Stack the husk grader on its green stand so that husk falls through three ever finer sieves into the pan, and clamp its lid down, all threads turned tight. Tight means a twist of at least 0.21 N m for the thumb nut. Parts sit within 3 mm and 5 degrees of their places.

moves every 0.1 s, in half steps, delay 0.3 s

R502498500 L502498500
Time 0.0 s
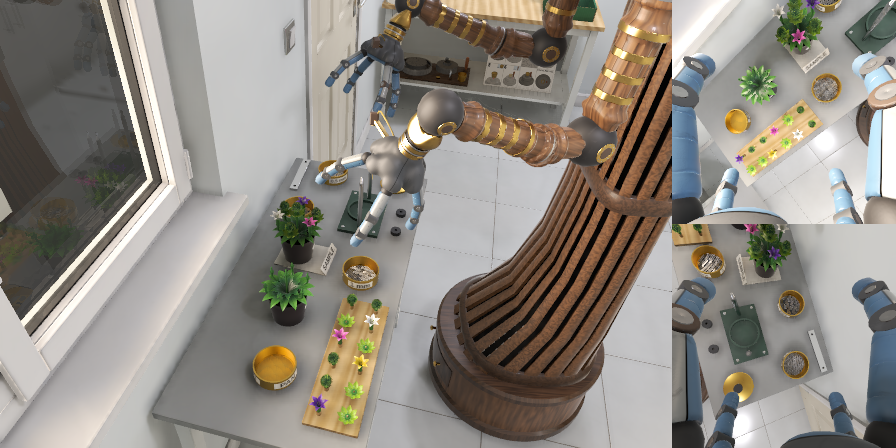C541 R519685605456582464464521591195t500390679i609500679m500609679r391500679e650655627 L519682480460589522522486597195t500610679i610500679m500390679r390500679e637655502

hold
Re494506500 Le494506499
Re492514500 L504496501e492514498
Re490520499 Le488520497
R501496502e487524501 Le486524497
Re485530502 Le484528496
Re483534502 Le481532495
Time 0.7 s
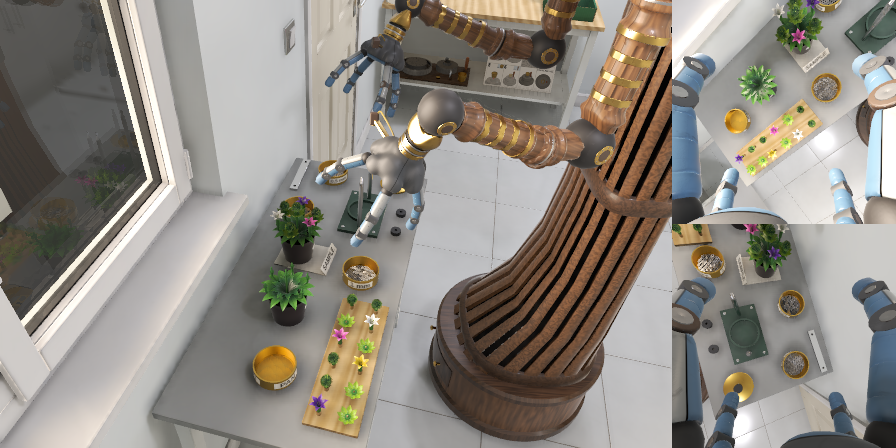C541 R519685605456582464464521591195t500390679i609500679m500609679r391500679e650657627 L519681480460589522522486597195t500610679i610500679m500390679r390500679e637656502

Re481538501 Le479536495
Re479540501 Le477538494
Re479540501 Le475538494
Re479538501 Le475536494
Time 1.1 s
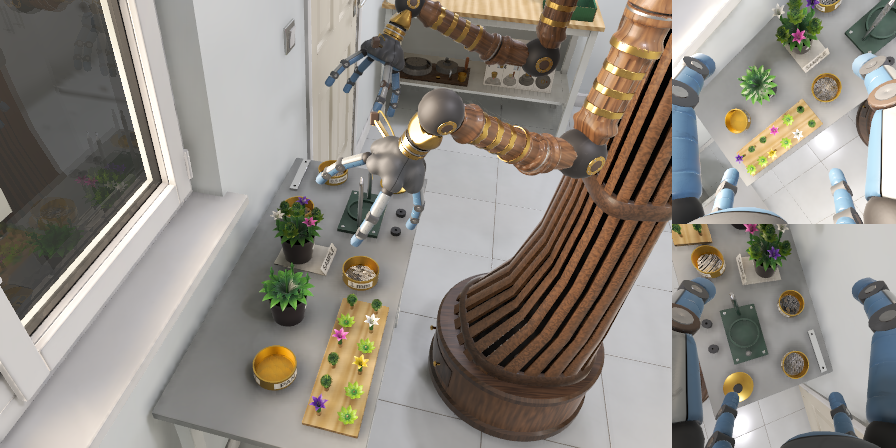C541 R519685605456582464464521591195t500390679i609500679m500609679r391500679e647665628 L519681480460589522522486597195t500610679i610500679m500390679r390500679e633664501

Re477538500 Le475534492
Re477536502 Le475534492
Re477534502 Le475532494
R503500503e479530501 L501500502e477528494
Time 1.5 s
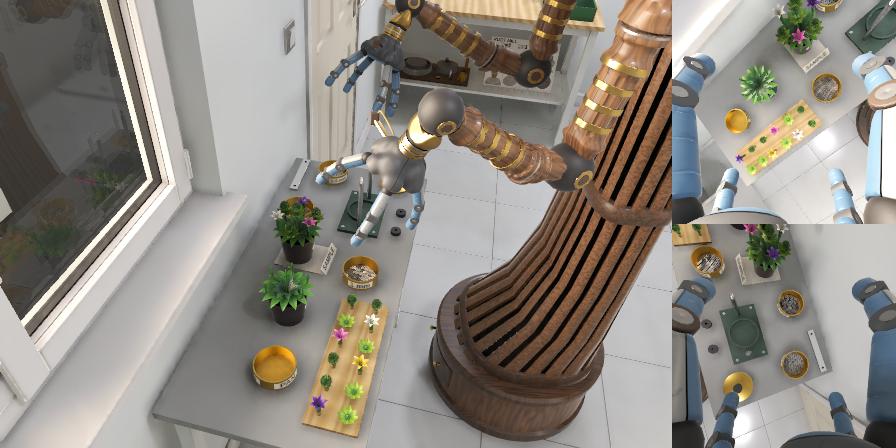C541 R519685605456582464465521591195t500390679i609500679m500609679r391500679e643674628 L519681480460589522522486597195t500610679i610500679m500390679r390500679e629672500

Re484524500 Le481522495
R502500500e485518500 Le484516496
Re487512501
hold
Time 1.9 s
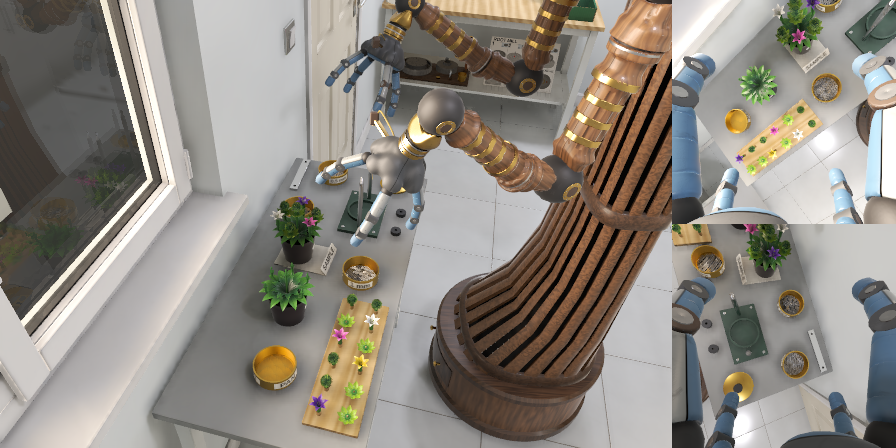C541 R519685605456582464464521591195t500390679i609500679m500609679r391500679e640681628 L519681480460589522522486597195t500610679i610500679m500390679r390500679e625679499

hold
hold
hold
R502498500500498500500t500503500i498500500m500498500r502500500 L502498500500502500500t500497500i497500500m500503500r503500500
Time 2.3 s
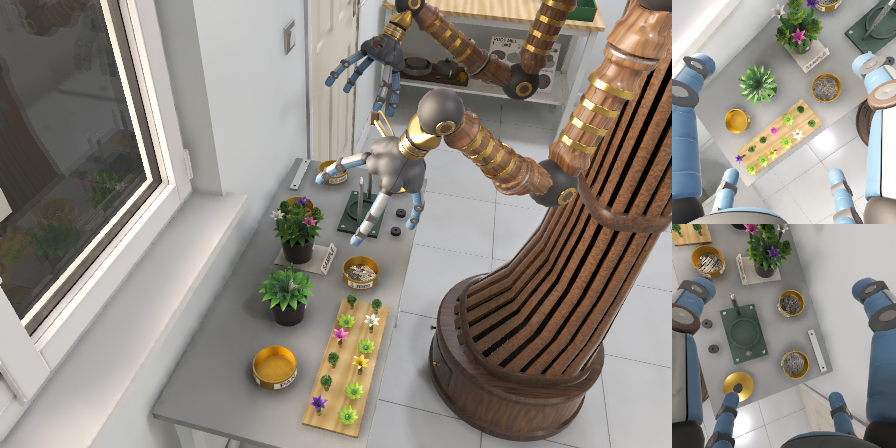C541 R519685605456582464464521591195t500390679i609500679m500609679r391500679e638682628 L519681480460589522522486597195t500610679i610500679m500390679r390500679e624680499

R502496500502496499500t500508500i492500500m500492500r508500500 L502496500498506500500t500492500i491500500m500509500r509500500
R501494502502494499500t500512500i488500500m500488500r512500500 L502494500498506500500t500488500i488500500m500512500r512500500
R501494502502494499500t500510500i489500500m500489500r511500500 L500494502499506498500t500490500i489500500m500511500r511500500
R501494502503494497500t500507500i489500500m500489500r511500500 L500492502499506498500t500493500i489500500m500511500r511500500e489496477
R502494500503494497500t500505500i489500500m500489500r511500500 L501492502498508500500t500495500i489500500m500511500r511500500e499498465
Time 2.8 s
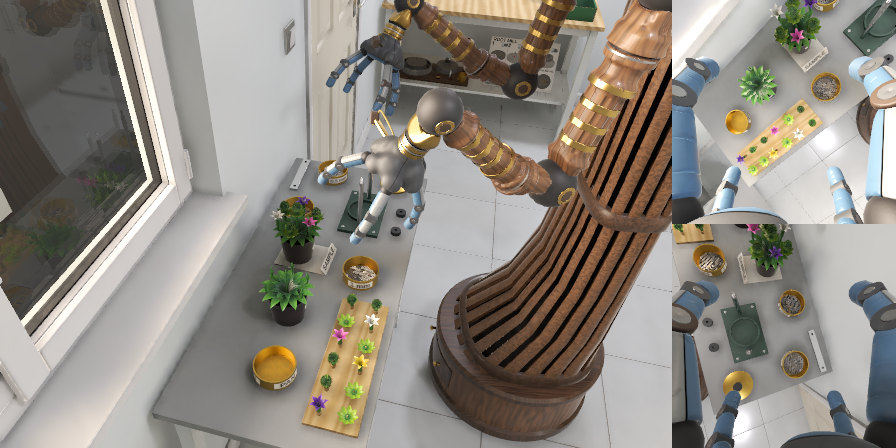C541 R519685605458583463462521590182t500399679i601500679m500601679r399500679e637682628 L519681480461589522525487596182t500601679i601500679m500399679r399500679e623680498

R502494500502494499500t500505500i489500500m500489500r511500500 L502494499500508500500t500495500i489500500m500511500r511500500e502496461
R501494502502494499500t500506500i489500500m500489500r511500500 L498492500500508500500t500493500i489500500m500511500r511500500e498494460
R501494502503492497500t500507500i489500500m500489500r511500500 L498490500498508500500t500492500i489500500m500511500r511500500e497492456
R501494504503492497500t500508500i489500500m500489500r511500500 L500494500499510498500t500492500i489500500m500511500r511500500e499492454
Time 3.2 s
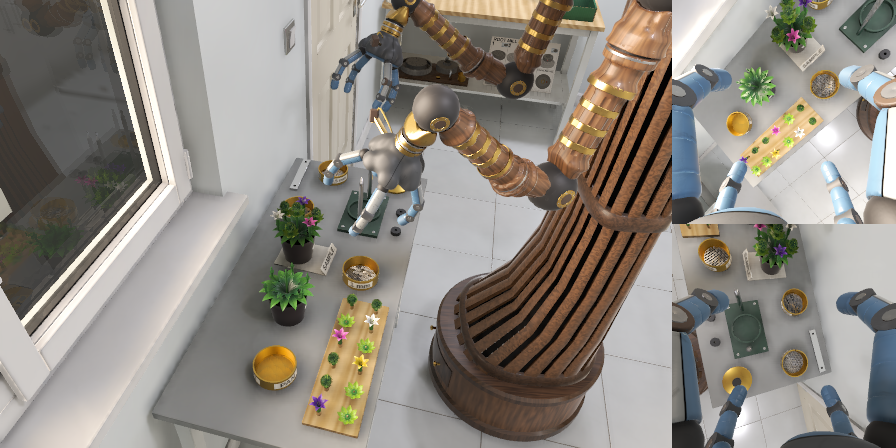C541 R519684605461584463458519589159t500408679i587500679m500587679r413500679e634681628 L518680480463590523530487595159t500592679i587500679m500413679r413500679e622679493

R501494504505492497500t500509500i489500500m500489500r511500500 L502500499499510498500t500491500i488500500m500512500r512500500e501490457
R499494504505492497500t500509500i491500500m500491500r509500500 L504500499499508498500t500491500i495500500m500505500r505500500e499492463
R501494502503492497500t500509500i495500500m500495500r505500500 L502494499499508498500t500491500i495500500m500505500r505500500
R501494502503494497500t500509500i497500500m500497500r503500500 L500494500499510498500t500491500i497500500m500503500r503500500e493490469
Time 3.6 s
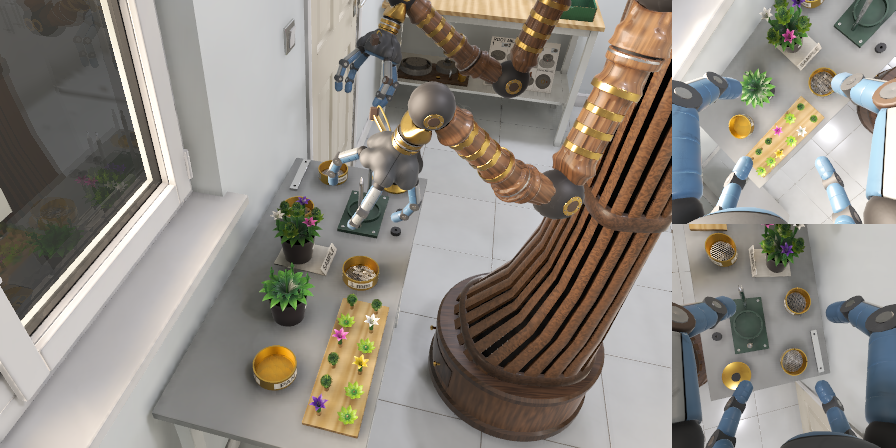C541 R519683606465586463454518587139t500417679i575500679m500575679r425500679e631681629 L518679480466591524535489593138t500583679i575500679m500425679r425500679e622678486

R500494508507490498500t500509500 L498494500499514498500t500501500i498500500m500502500r502500500e492484457
R497490512510480494500t500504499i489500498m500489498r511500498 L494494492497522497500t500495499i487500498m500513498r513500498e485476436
R495488513512476493500t500501500i499500500m500499500r501500500e448484526 L490494489495526497500t500497500i499500500m500501500r501500500e480472431
R491488510509482496500t500501500i502500500m500502500r498500500e458484543 L492496492495520497500t500495500e482476450
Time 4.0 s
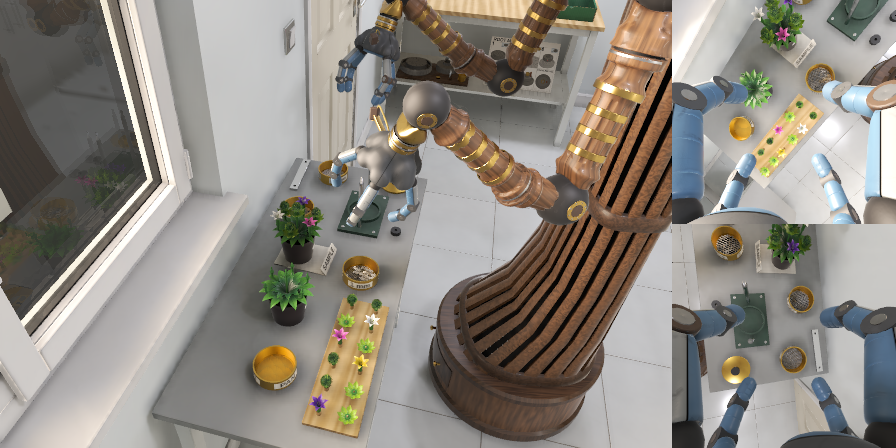C541 R518682606469588464450517585120t500429679i568500679m500568679r432500679e627680629 L518679480469592525542489590120t500572679i569500679m500431679r431500679e622676479

R495492511507490498500e473488551 L497498497497514497500e485484471
R501500511505492497500e483488551 L499496498498510500500
R505502514505492497500e486488548 L499496498498510500500t500499500
R503498511502490499500e484488539 L497498497498510500500
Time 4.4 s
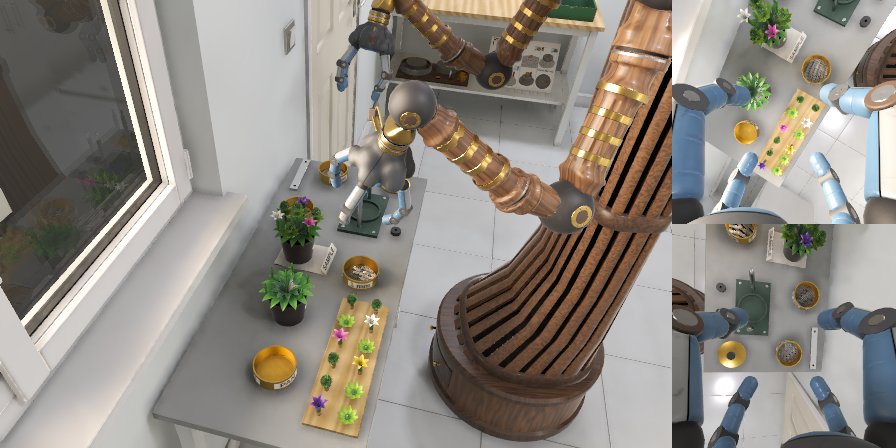C541 R517680608477592468438512577115t500432679i566500679m500566679r434500679e618677637 L515678477477594526556491582115t500568679i567500679m500433679r433500679e618671466

R498496508502490499500e481488534 L497498497498510500500
R496498509505490497500e478484538 L493498494496510499500e487482472
R493500521509482496500e469474558 L485502488495520497500e483466446
R492502533516474496500e460464576 L476506480493530496500e477450422
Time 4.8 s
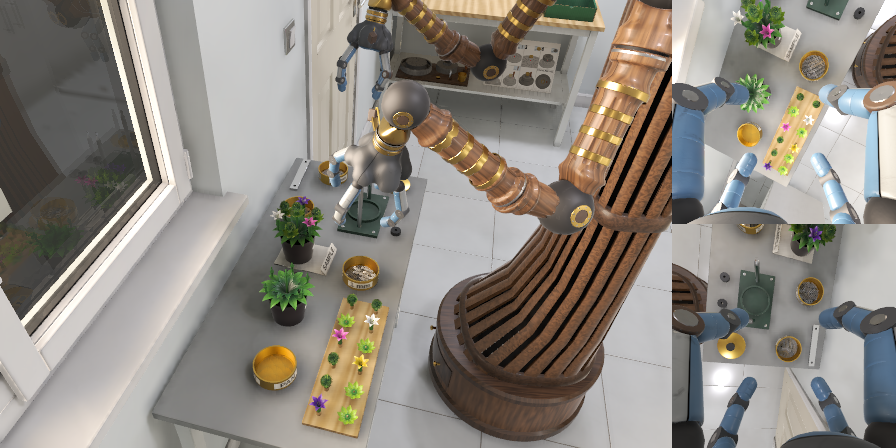C541 R517680611481593469433510573115t500432679i567500679m500567679r433500679e615674645 L515678477479594526562492578115t500567679i567500679m500433679r433500679e616669463

R487506542517470496500e460460576 L471510476490534498500e473438413
R484508546517470496500e462460569 L470512472490536499500e472430414
R483510549517470498500e466454570 L467516469490536499500e471424420
R484512554518470501500e472450577 L463520466490534499500e465420427
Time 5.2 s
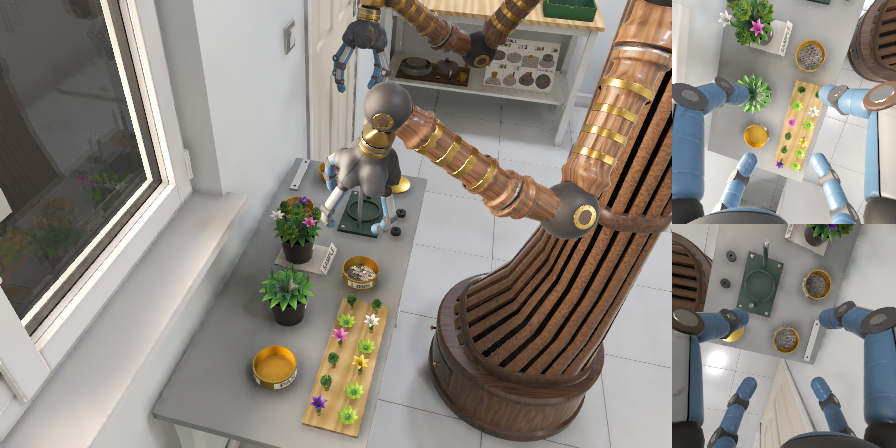C541 R515681615487596476423506564115t500432679i567500679m500567679r433500679e610670655 L510680473485596525574494567115t500567679i567500679m500433679r433500679e613663453

R484514556518468501500e475444582 L459522465489534501500e461424443
R485516552516468502500e476440578 L460524463491536502500e459442465
R486518548516470502500e480442569 L463522468491536502500e460458486
R489520545517470504500e485448558 L468520473491534504500e465468493
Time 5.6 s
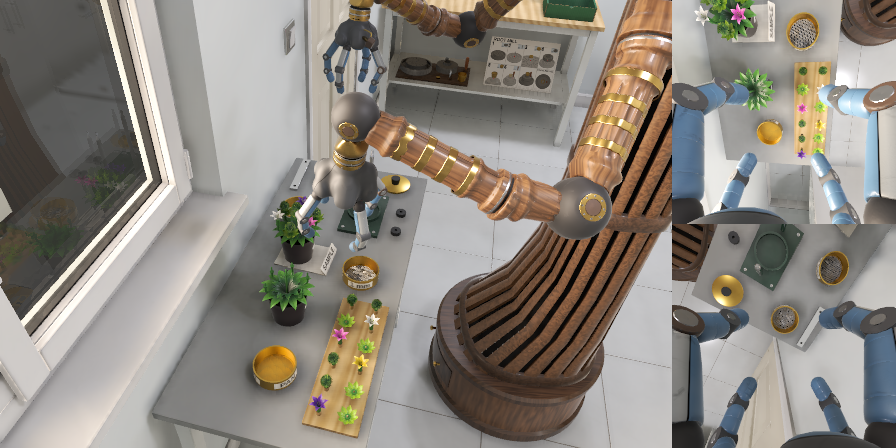C541 R511685628493599489409498541115t500432679i567500679m500567679r433500679e603658676 L501685465493598519591498542115t500567679i567500679m500433679r433500679e605643433

R490518539517470506500e492462541 L471518476488534505500
R494518533517470506500e496476526 L472518474488534505500
R495518528516470508500e499484518 L470518472490534506500
R494520523516470508500e504488517 L468522471490534506500
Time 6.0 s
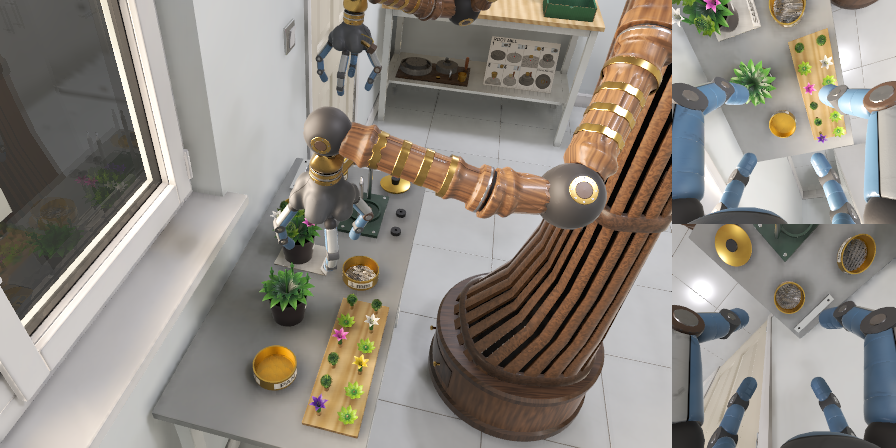C541 R507689638491600501402491518115t500433679i567500679m500567679r433500679e601647689 L493691458497599513599501516115t500567679i567500679m500433679r433500679e598635430

R497520520516470510500e506490518 L465526466490534508500
R498520516514470510500 L461528465490536508500e467488514
R499520510512472511500 L461528465490536508500e468492519
R502518507512476511500 L464528470492534508500e471490515
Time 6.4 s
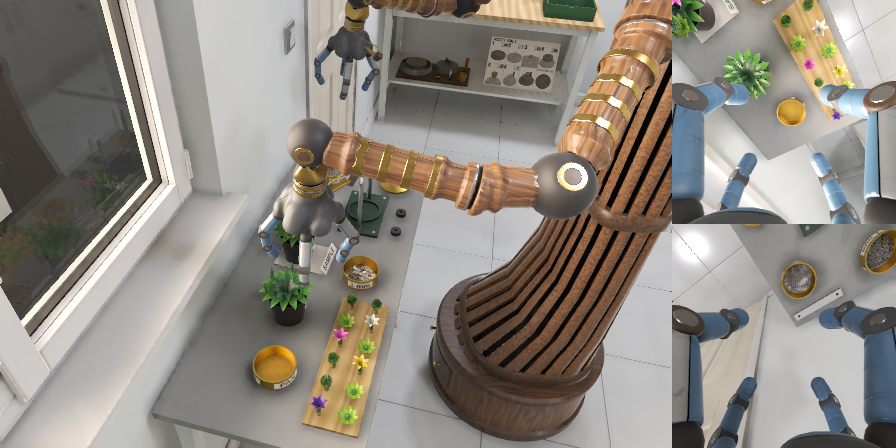C541 R505694643484598511401484493115t500433679i567500679m500567679r433500679e602645693 L485696451496600507599505490115t500567679i567500679m500433679r433500679e593630430

R505514503508482508500 L468526471491534510500e477488509
R504510501505488505500 L472526474493534511500
L475526477493534511500
L479524478493534511500
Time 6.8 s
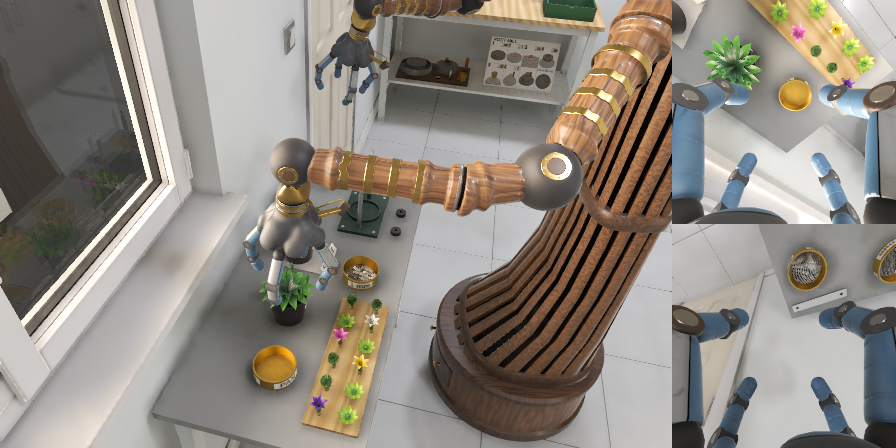C541 R505698645475596515405479475115t500433679i567500679m500567679r433500679e605644696 L478702444493600504594508466115t500567679i567500679m500433679r433500679e588629432

L482522483493534511500
L485522486495534511500
L490522489497534512500
L494522490497534512500
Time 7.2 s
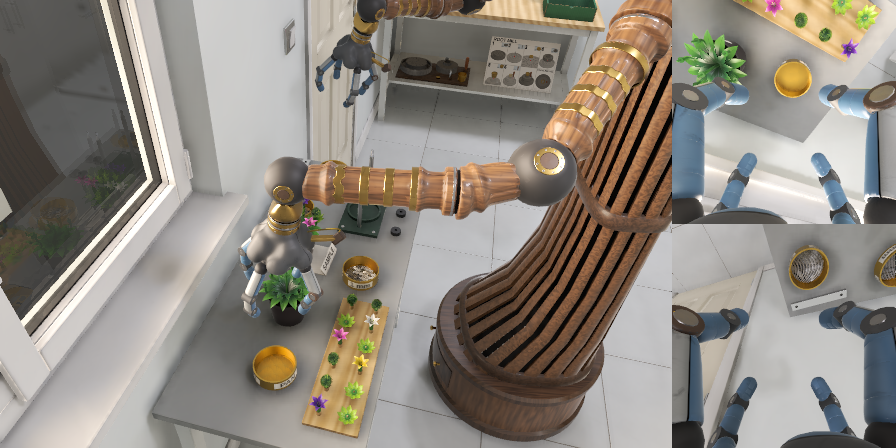C541 R505699645473595515407478472115t500433679i567500679m500567679r433500679e606644697 L471709438486599502579512439115t500567679i567500679m500433679r433500679e586627433

L495520495497532512500
L499516498497528512500
L502512500498522508500e502502499
L504508501499514504500
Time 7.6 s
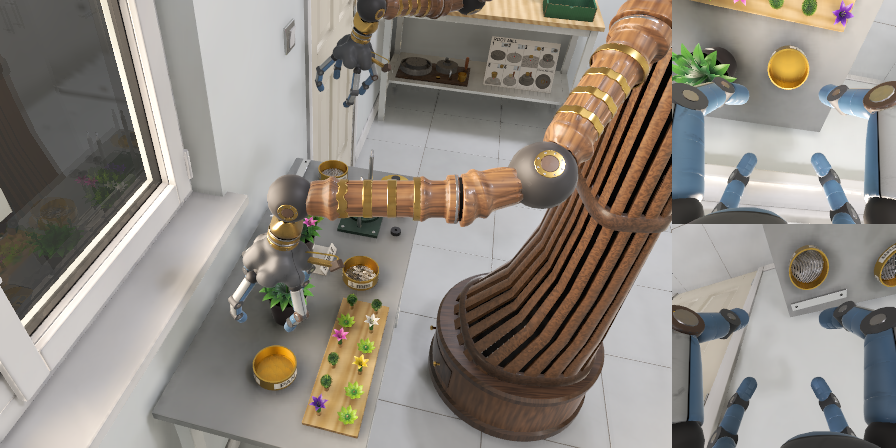C541 R505699645473595515407478472115t500433679i567500679m500567679r433500679e607644697 L468714436479598504559516421115t500567679i567500679m500433679r433500679e587629433

hold
hold
L503498503500500502500
hold
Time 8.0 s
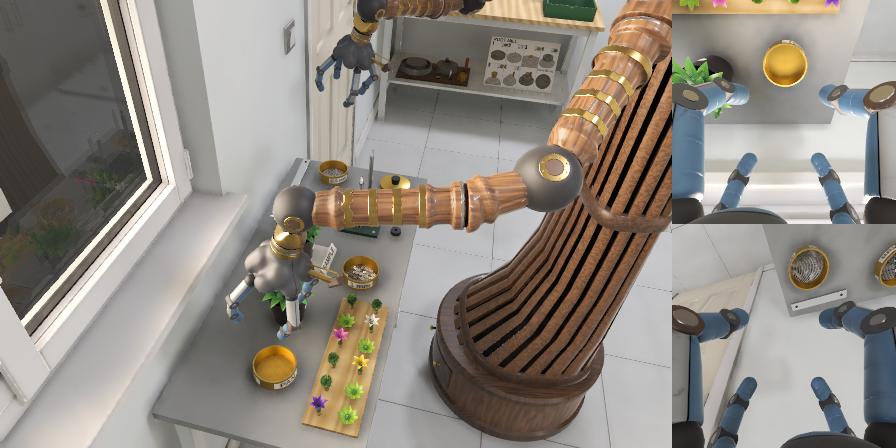C541 R505699645473595515407478472115t500433679i567500679m500567679r433500679e606644697 L468716435476597506549517414115t500567679i567500679m500433679r433500679e589630432

hold
L502496500
hold
R503498503 L503494503
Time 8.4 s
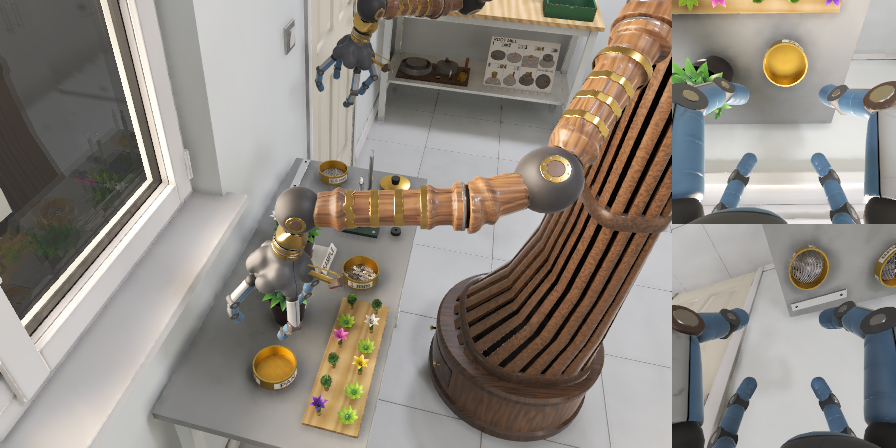C541 R505699645473595515407478472115t500433679i567500679m500567679r433500679e606644697 L468716435475597506549518414115t500567679i567500679m500433679r433500679e589630432

R505498505
hold
hold
hold
R502502500 L503500503
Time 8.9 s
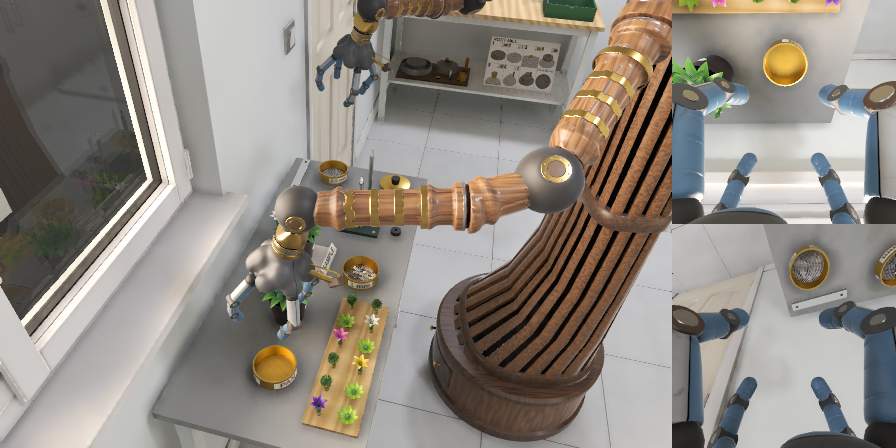C541 R505699645473595515407478472115t500433679i567500679m500567679r433500679e607644697 L468716436475597506549518414115t500567679i567500679m500433679r433500679e589630432

R502512500e495510497 L503508503e490508506
R502524500e494524499 L502522500e490522506
R501538502e494538499 L502536500e490536508
R501546502e497544497 L501546502e489542510
R501550502e499544496 L503548503e489542510
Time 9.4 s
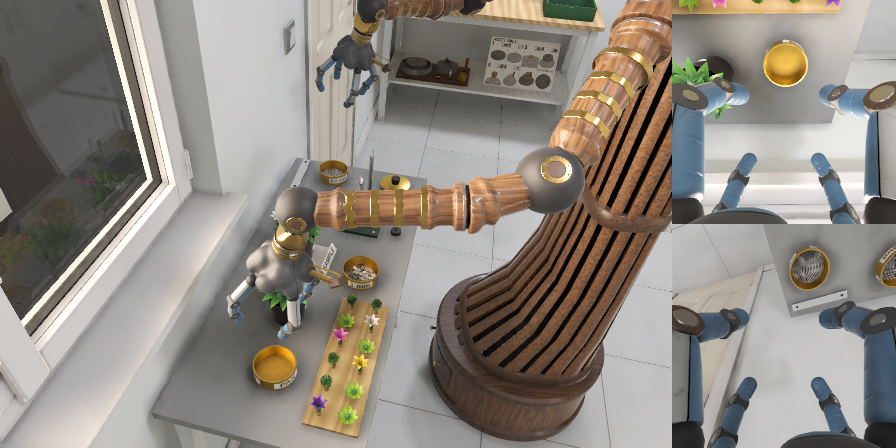C541 R505700645473595515407478472115t500433679i567500679m500567679r433500679e607645697 L468717436475597506549518414115t500567679i567500679m500433679r433500679e589631432

R503544503e497540497 L504542501500500500500e490538508
R504538501e496538499 L502536500e490538506
R504538501e494540499 L501536502e490538506
R501538502e495540497 L503536503e490540506
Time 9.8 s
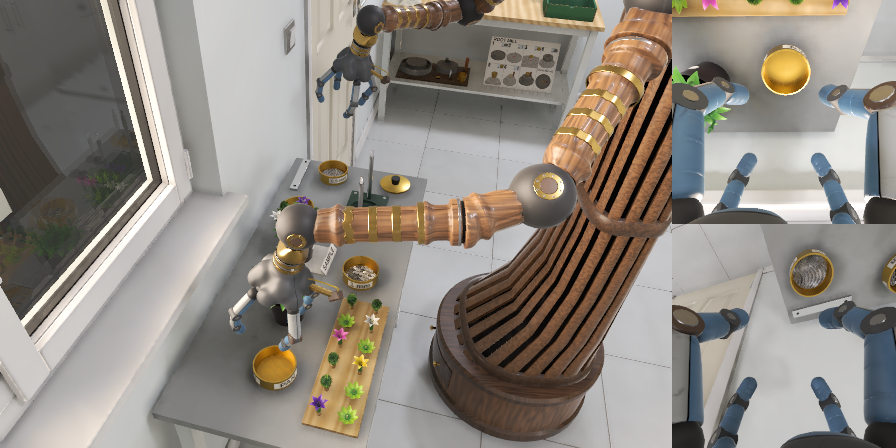C541 R505710645474595515406478472115t500433679i567500679m500567679r433500679e607654697 L468727436476597506549518414115t500567679i567500679m500433679r433500679e589640433

R501538502e495540497 L501536502e492538506
R502538500e494538499 L501536502e491538504
R502538500e494540499 L501536502e493538504
R501538502e495540497 L504536501e493540504
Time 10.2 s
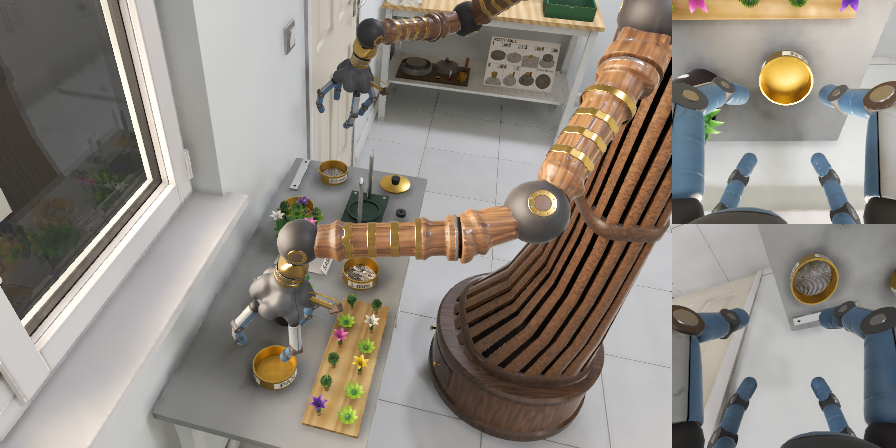C541 R505720645473595515407478472115t500433679i567500679m500567679r433500679e607665697 L469737436476597506549518414115t500567679i567500679m500433679r433500679e589651433

R501540502e497540497 L504538501e492540506
R504536501e494538499 L502536500e493538504
R504526501e492536500 L501526502e492534500
R501514502e492522500 L501510502e494520500
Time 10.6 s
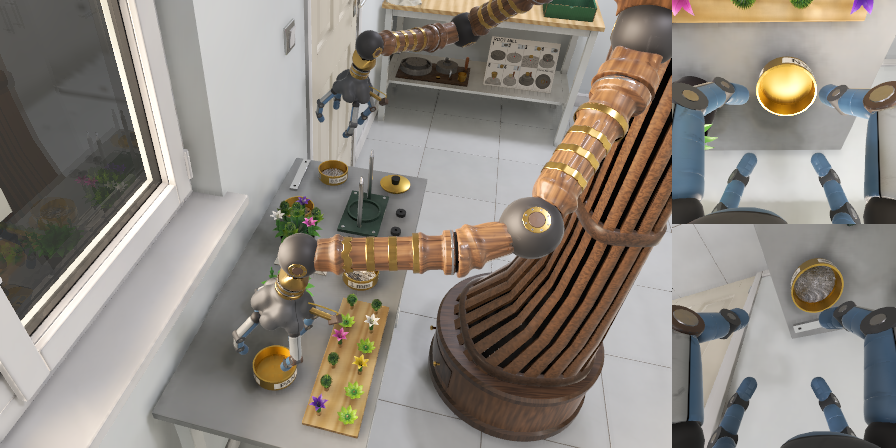C541 R505729645473595515407478472115t500433679i567500679m500567679r433500679e607674697 L468746436476597506549518414115t500567679i567500679m500433679r433500679e589660433

L504500501
hold
R504500501
hold
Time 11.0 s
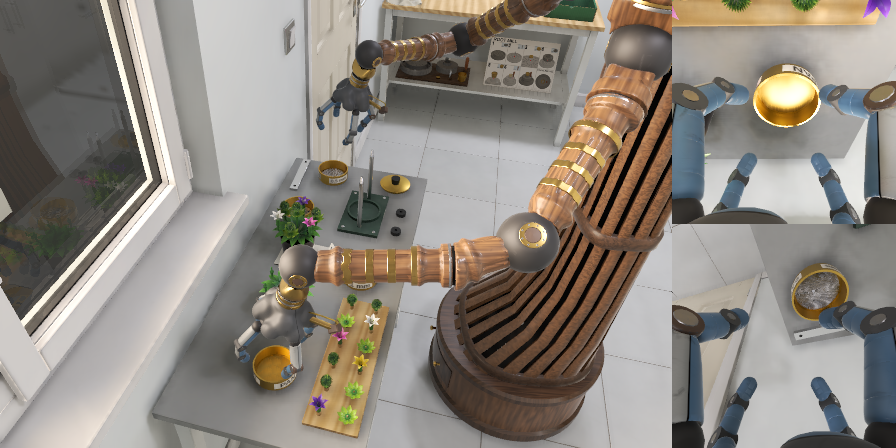C541 R505734645473595515407478472115t500433679i567500679m500567679r433500679e607679697 L468751436476597506549518414115t500567679i567500679m500433679r433500679e589665432

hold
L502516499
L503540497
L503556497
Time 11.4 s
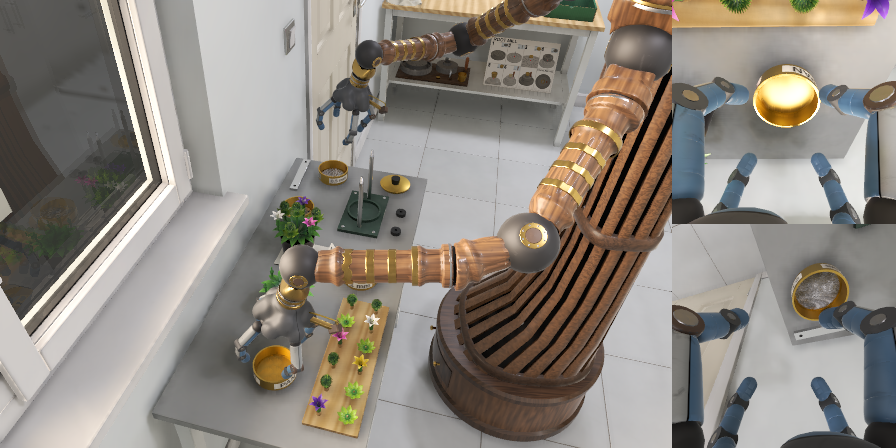C541 R505734645473595515407478472115t500433679i567500679m500567679r433500679e607679697 L469751436476597506549518414115t500567679i567500679m500433679r433500679e589665432

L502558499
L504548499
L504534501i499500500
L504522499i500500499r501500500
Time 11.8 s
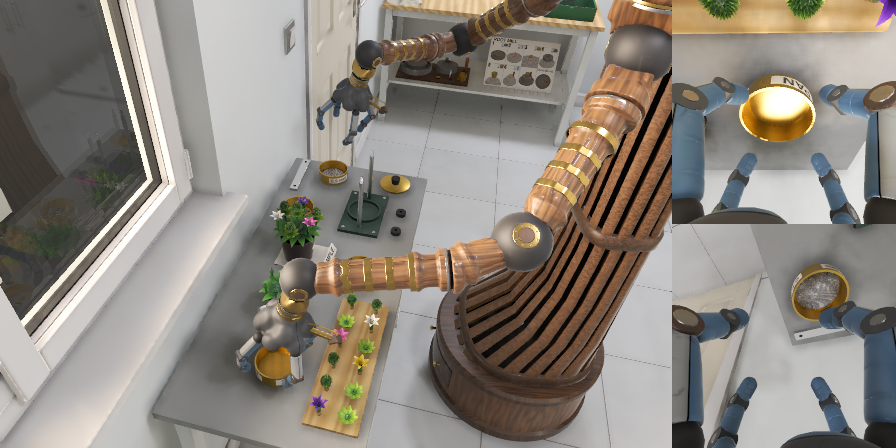C541 R505734645473595515407478472115t500433679i567500679m500567679r433500679e607679697 L469762435476597507549518414115t500567679i568500679m500433679r433500679e587668437

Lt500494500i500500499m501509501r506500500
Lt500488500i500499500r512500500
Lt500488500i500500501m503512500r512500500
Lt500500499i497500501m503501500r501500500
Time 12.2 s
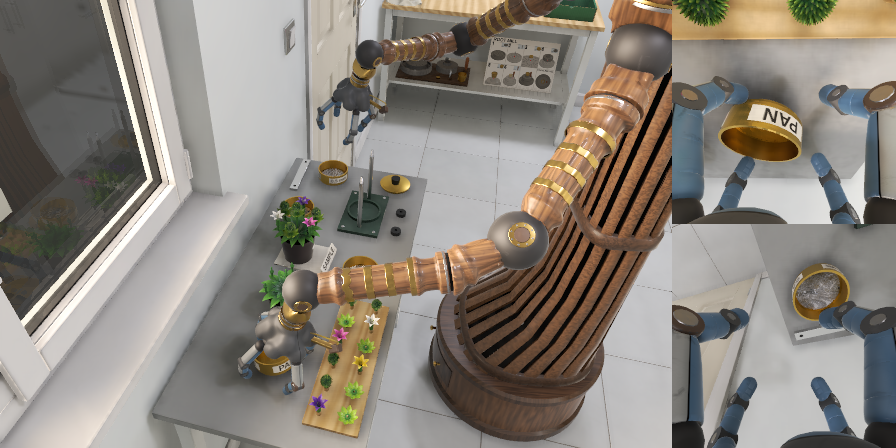C541 R506734645473595515407478472115t500433679i567500679m500567679r433500679e607679697 L468766435474596508548520415122t500566679i569500678m497424679r434500679e587670438

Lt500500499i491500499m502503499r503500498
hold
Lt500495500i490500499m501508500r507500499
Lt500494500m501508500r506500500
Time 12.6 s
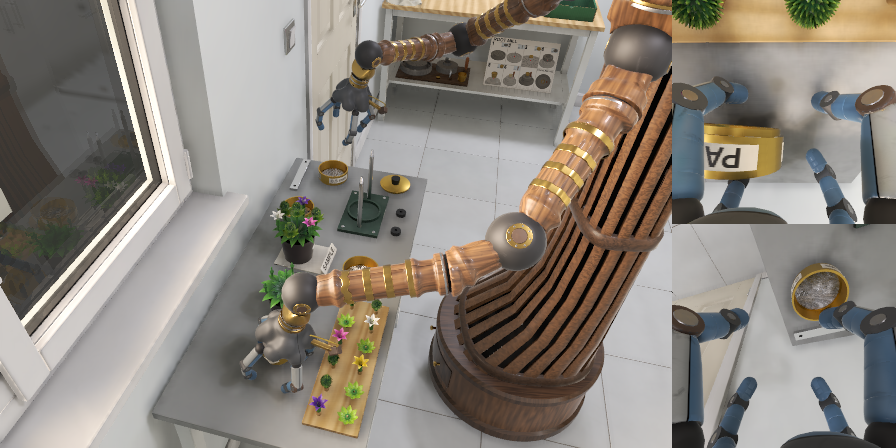C541 R505734645473595515407478472115t500433679i567500679m500567679r433500679e607679697 L469767434475597507549518415108t500558678i565500679m499430679r443500679e587670439

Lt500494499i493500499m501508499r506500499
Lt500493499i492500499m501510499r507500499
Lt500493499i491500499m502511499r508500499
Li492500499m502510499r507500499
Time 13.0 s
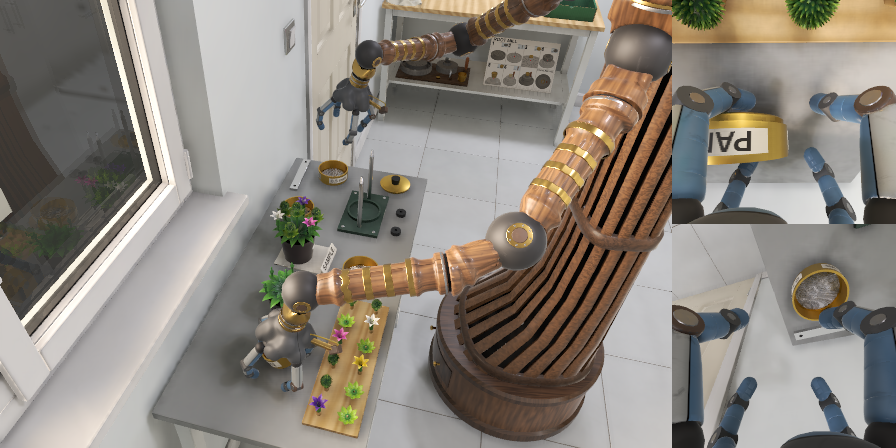C541 R505734645473595515407478472115t500433679i567500679m500567679r433500679e607679697 L469767435475597506549518414096t500552678i556500678m498436678r450500677e587670439

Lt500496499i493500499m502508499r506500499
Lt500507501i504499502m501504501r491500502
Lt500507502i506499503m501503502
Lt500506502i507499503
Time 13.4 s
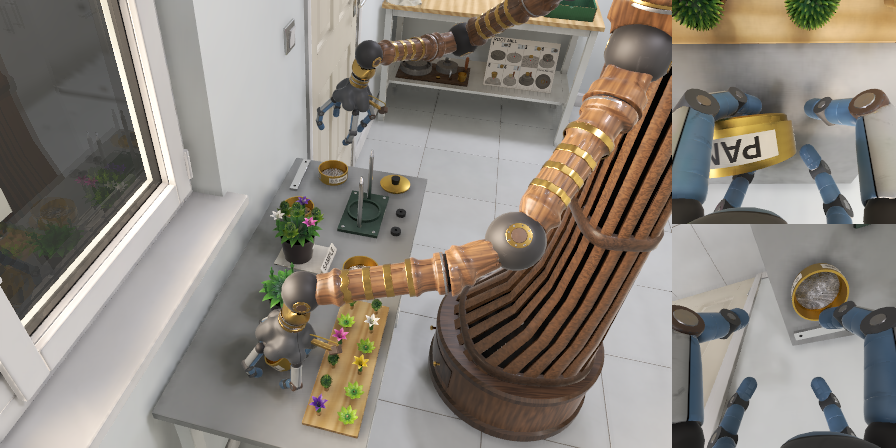C541 R505734645473595515407478472115t500433679i567500679m500567679r433500679e607679697 L469767434476597506549518414080t500545677i548501677m499445678r458500676e587670439

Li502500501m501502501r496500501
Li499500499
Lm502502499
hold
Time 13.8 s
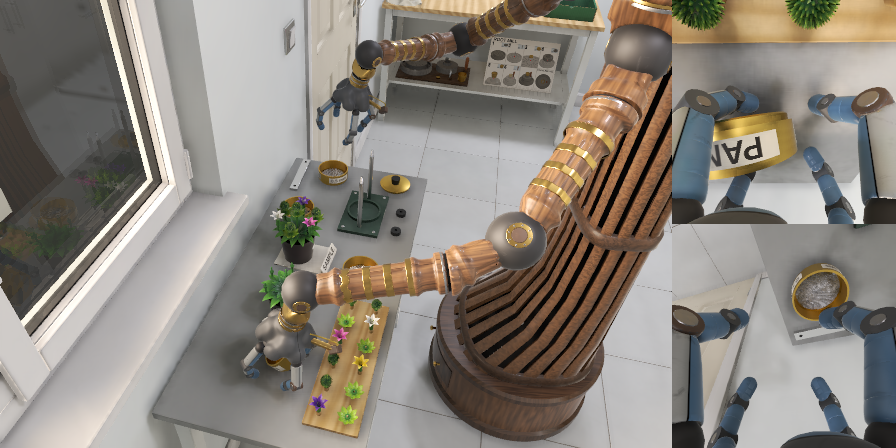C541 R505734645473595515407478472115t500433679i567500679m500567679r433500679e607679697 L469767435476597506549518414085t500552679i554500680m499447680r449500678e587670439

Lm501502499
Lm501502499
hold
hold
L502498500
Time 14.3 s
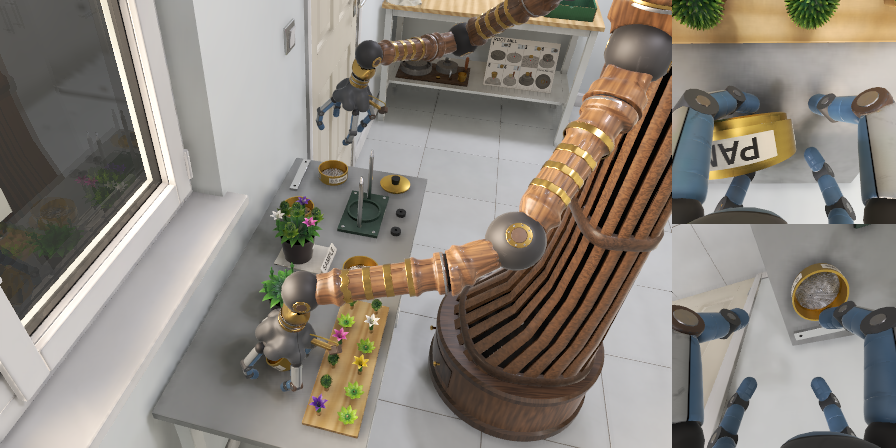C541 R505734645473595515407478472115t500433679i567500679m500567679r433500679e607679697 L469767434476597506549518414085t500552679i552500679m500448679r448500679e587670439

L503496497501500504500t500503500i504500501m501498500r497500500
L504490493502500509500
L503488488500500508500t500505500i507500500m501494500r495500500
L500488485498500508500t500502500i503500500m500496500r498500500
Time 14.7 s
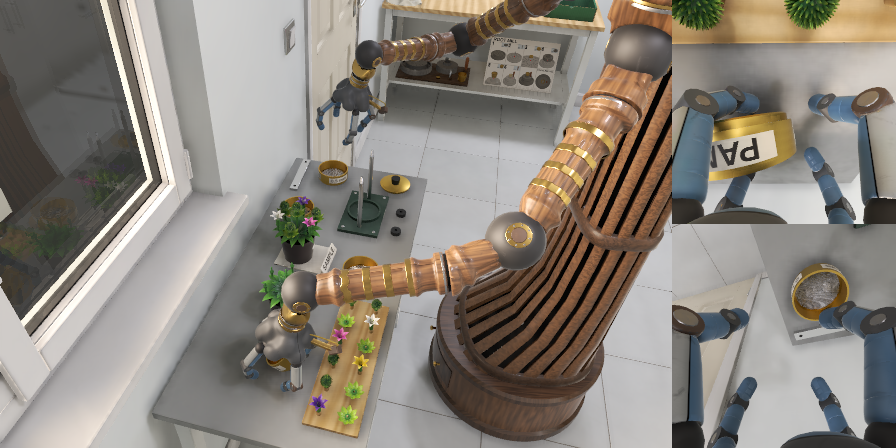C541 R505734645473595515407478472115t500433679i567500679m500567679r433500679e607679697 L469767434474596506548518414085t500553679i553500679m500448679r447500679e587670438

L497492481496502507500t500505500i506500499m499493500r495500500e500492494
L496492476494504507500t500502500i502500500m499497500r497500500
L493492471490506506500t500505500i504500500m499495500r495500500
L489492468488510505500t500503500i501500500m500498500r497500500
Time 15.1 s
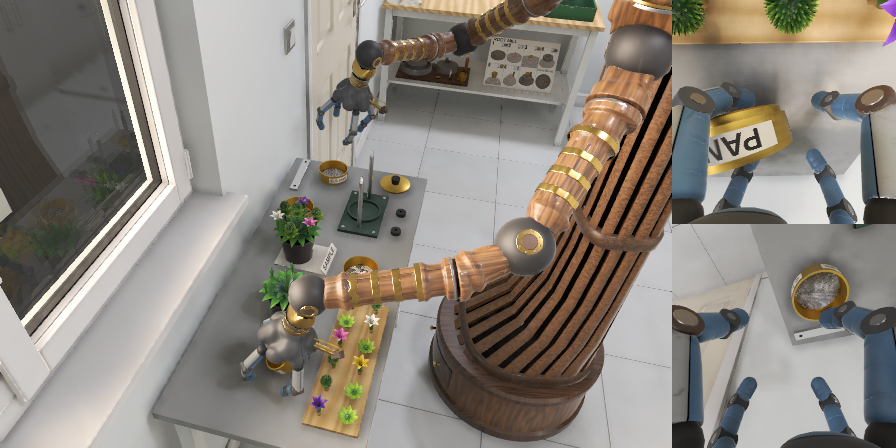C541 R505734645473595515407478472115t500433679i567500679m500567679r433500679e607679697 L468766430469595505547520414096t500558679i559500679m501442679r443500679e591671436

L489492468486510505500t500505500i504500500m500496500r495500500
L487492470486510507500t500502500i502500500r497500500
L484492473486510507500t500504500i505500500m500496500r496500500
L480490474486510507500t500502500
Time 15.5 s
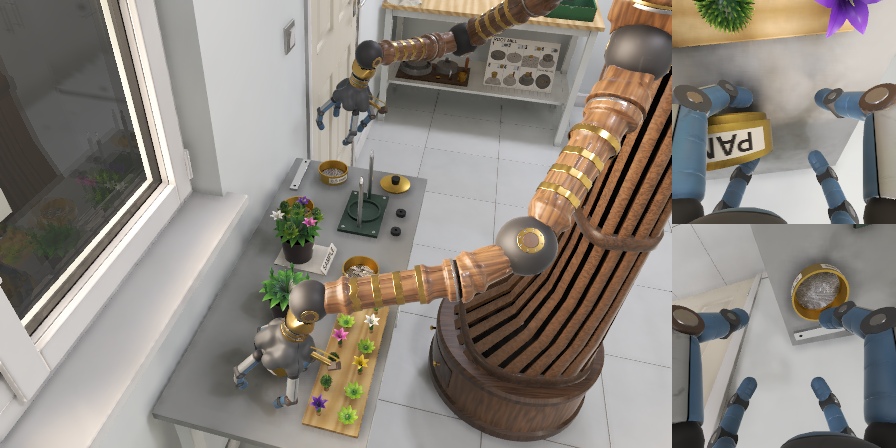C541 R505734645473595515407478472115t500433679i567500679m500567679r433500679e607679697 L465765423465594500540515410104t500562679i563500679m500438679r438500679e590669435

L477492478486510507500t500503500i505500500m500497500r497500500
L474494479485510509500i502500500
L477494484486510507500i500499500
L481494487486510507500i499500500m500499500
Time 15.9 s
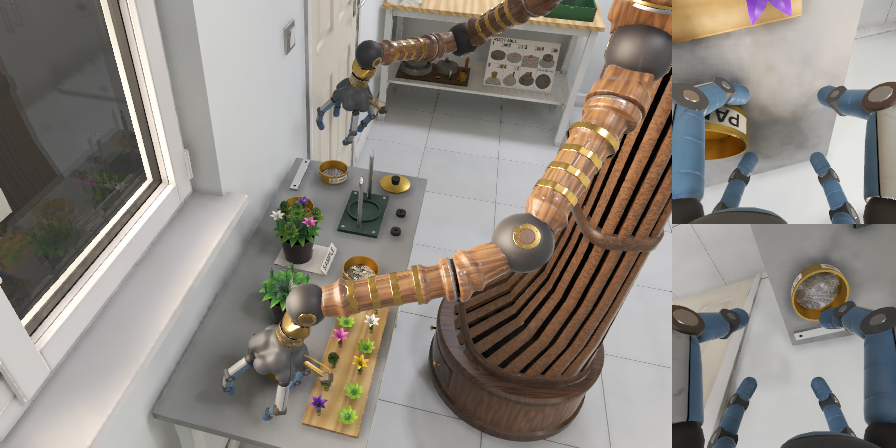C541 R505734645473595515407478472115t500433679i567500679m500567679r433500679e607679697 L460763417461592494532507406111t500566679i568500679m500435679r434500679e587667436

L483494487486508505500
L485494488486506505500i499500500
L486494490489506503500
L488496491491504502500
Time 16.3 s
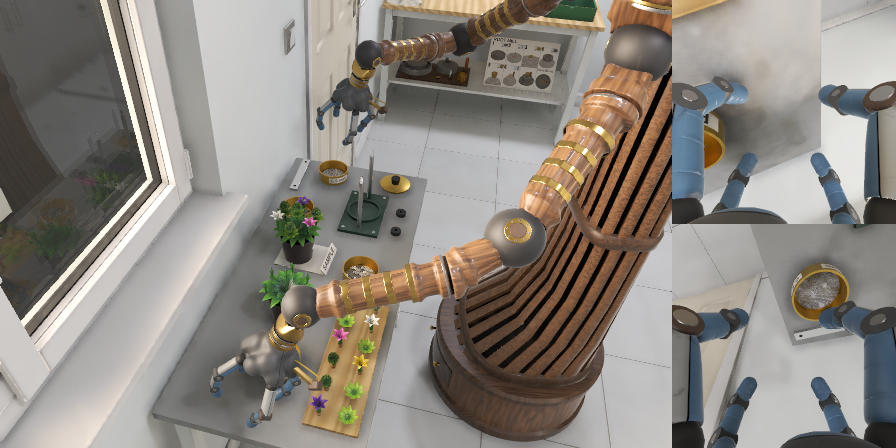C541 R505734645473595515407478472115t500433679i567500679m500567679r433500679e607679697 L456763414456589489525500403114t500567679i568500679m500434679r433500679e585666437

L490496489494502500500
L492496492494502500500
L497496495
hold
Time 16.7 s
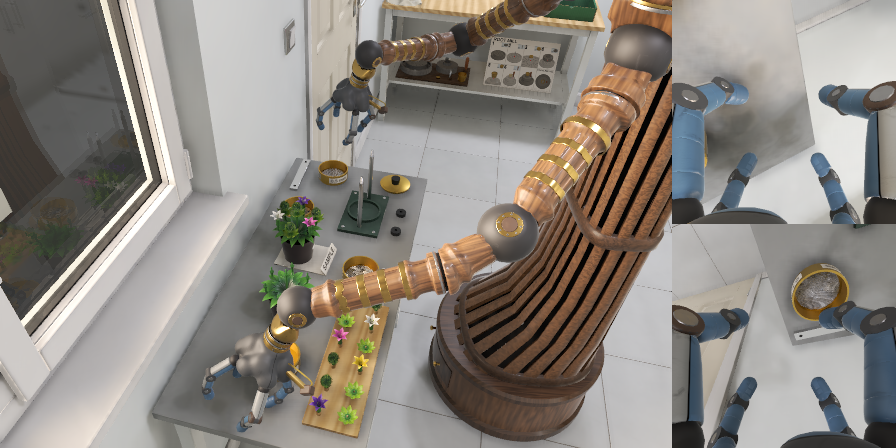C541 R505734645473595515407478472115t500433679i567500679m500567679r433500679e607679697 L452763410454587484521493403114t500567679i568500679m500433679r433500679e581665440

hold
hold
hold
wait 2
L503496503
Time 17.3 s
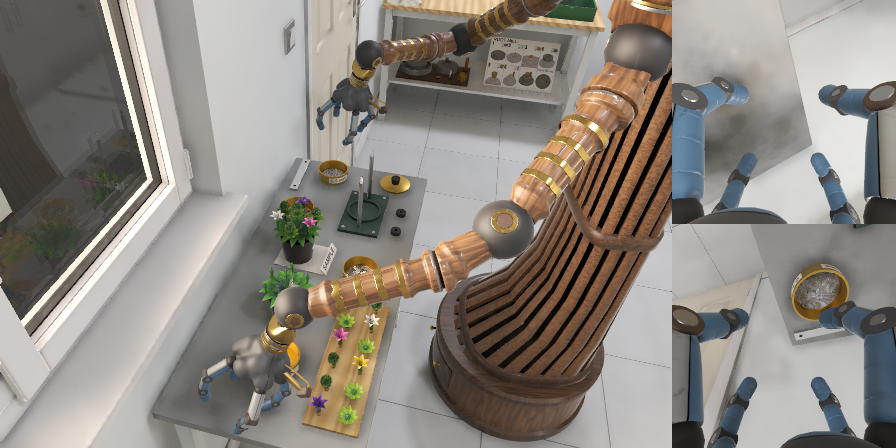C541 R505734645473595515407478472115t500433679i567500679m500567679r433500679e607679697 L451763409454587482521491403114t500567679i568500679m500433679r433500679e580664440

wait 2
L505468505
L508442510e516482469
L516426519502498499500
L525428533508494494500
L528444544515490489500
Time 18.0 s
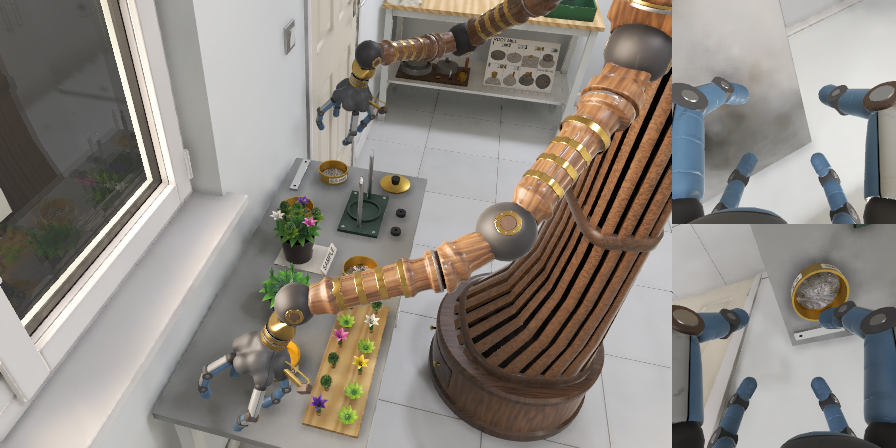C541 R505734645473595515407478472115t500433679i567500679m500567679r433500679e607679697 L451757410454587482521491403114t500567679i568500679m500433679r433500679e583663436

L529462549520484487500
L533476558522482485500
L539486566525482484500
L544494569524482486500
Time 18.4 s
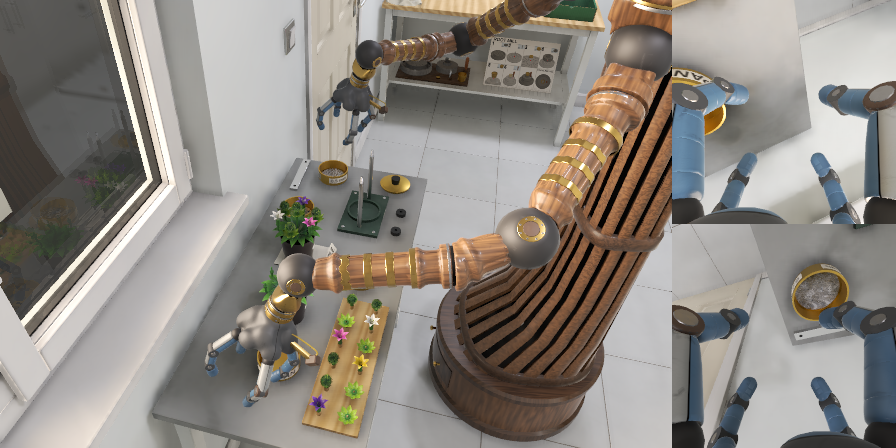C541 R505734645473595515407478472115t500433679i567500679m500567679r433500679e607679697 L457745419461591487528498404114t500567679i568500679m500433679r433500679e588661430

L545502567524482488500e505510503
L538514555524484488500
L526520542521486491500
L517530529514492493500
